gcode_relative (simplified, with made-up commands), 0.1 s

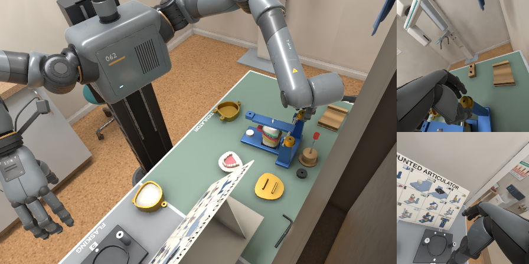R 469 -380 309, -1 0 -100, 98 -17 -1, 96, tips 17 -13 122, 29 106 123, 6 107 125, -18 107 121. L 585 313 141, -7 0 -100, 76 -65 -5, 32, tips 17 -23 124, 26 -71 124, 6 -71 124, -13 -40 67. Base. Camera 888 -260 766, -57 34 -75, 63 77 -14

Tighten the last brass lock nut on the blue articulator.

G4 P0
